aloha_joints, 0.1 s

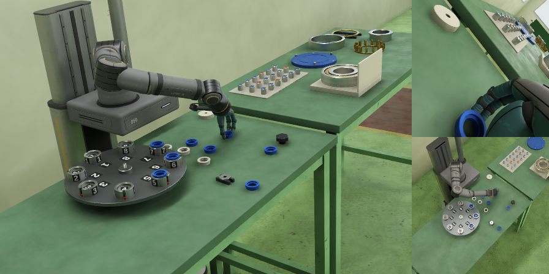R joints 49 85 71 108 -56 46 -61, 405 163 16, 0 1 -100, -18 98 1, 35, tips 13 14 104, 20 62 105, 6 61 105. Torso joints 591. Base. Camera 1504 -1183 783, -61 68 -41, 77 63 -9
[0.848, 1.480, 1.245, 1.886, -0.985, 0.809, -1.057, 0.43, 0.013, 0.014, 0.104, 0.020, 0.062, 0.105, 0.006, 0.061, 0.105, 0.591, 0.000, 0.000, 0.000]

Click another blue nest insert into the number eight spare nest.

[0.850, 1.450, 1.268, 1.898, -0.971, 0.827, -1.036, 0.25, 0.014, 0.025, 0.103, 0.020, 0.056, 0.104, 0.005, 0.055, 0.104, 0.591, 0.000, 0.000, 0.000]
